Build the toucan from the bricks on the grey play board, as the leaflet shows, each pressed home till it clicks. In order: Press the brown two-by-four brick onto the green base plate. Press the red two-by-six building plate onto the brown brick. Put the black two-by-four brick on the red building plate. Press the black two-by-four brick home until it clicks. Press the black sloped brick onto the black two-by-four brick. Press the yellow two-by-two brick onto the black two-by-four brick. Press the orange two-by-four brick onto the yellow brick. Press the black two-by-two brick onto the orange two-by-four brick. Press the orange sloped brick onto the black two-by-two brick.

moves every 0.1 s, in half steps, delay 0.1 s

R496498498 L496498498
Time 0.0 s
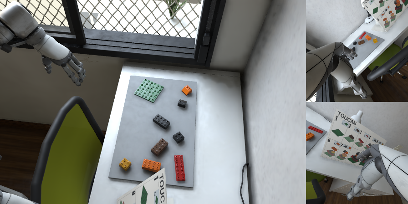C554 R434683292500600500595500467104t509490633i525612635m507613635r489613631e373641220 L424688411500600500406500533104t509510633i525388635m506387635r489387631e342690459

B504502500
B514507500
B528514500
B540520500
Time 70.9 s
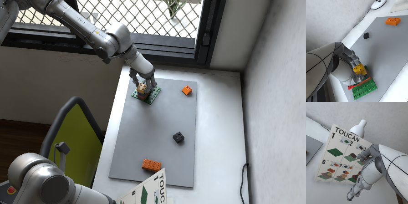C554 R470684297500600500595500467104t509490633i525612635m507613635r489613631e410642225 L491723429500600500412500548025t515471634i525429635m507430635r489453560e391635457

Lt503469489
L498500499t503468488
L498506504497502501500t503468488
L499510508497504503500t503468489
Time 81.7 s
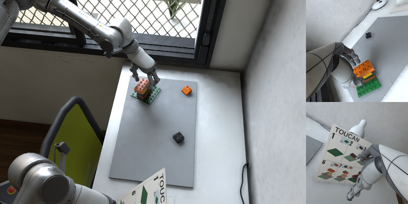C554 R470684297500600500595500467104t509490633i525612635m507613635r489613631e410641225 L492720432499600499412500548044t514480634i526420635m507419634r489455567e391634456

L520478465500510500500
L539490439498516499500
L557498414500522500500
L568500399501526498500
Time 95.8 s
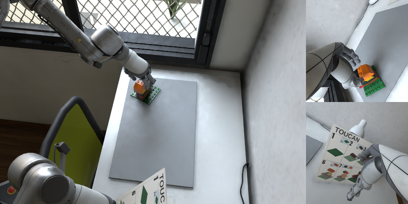C554 R470684297500600500595500467104t509490633i525612635m507613635r489613631e410641225 L490713427512597520413500549045t514480634i526419636m507420635r489457569e385628456

L514428425490500507500
L520430404490500507500r500500501
L519440414490500507500r500500501
L512456440491500505500
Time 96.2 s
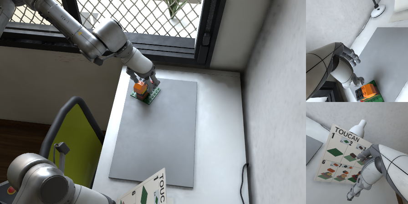C554 R470684296500600500594500467104t509490633i525612635m507613635r489613631e410641225 L493699411508599513413500550044t514480634i526419636m507420635r489457571e388630456

L503474469
L498490490497500501500
hold
hold
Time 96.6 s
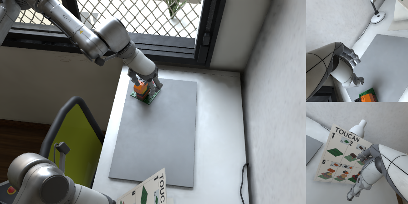C554 R470683297500600500595500467104t509490633i525612635m507613635r489613631e410641225 L494695406506599510413500549044t514480634i526419636m507420635r489457571e392633456

hold
hold
L498498499
hold
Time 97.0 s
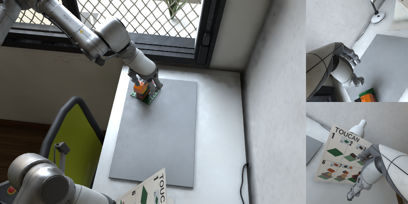C554 R470684296500600500594500467104t509490633i525612635m507613635r489613631e410641225 L494695406506599510413500549044t514480634i526419636m507420635r489457571e392634456

L498498499
L498498499
hold
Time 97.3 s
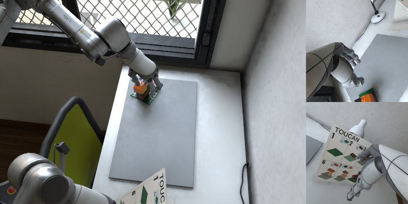C554 R470684296500600500594500467104t509490633i525612635m507613635r489613631e410641225 L494695406506599510413500549044t514480634i526419636m507420635r489457571e392634456

hold
hold
hold
hold
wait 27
done
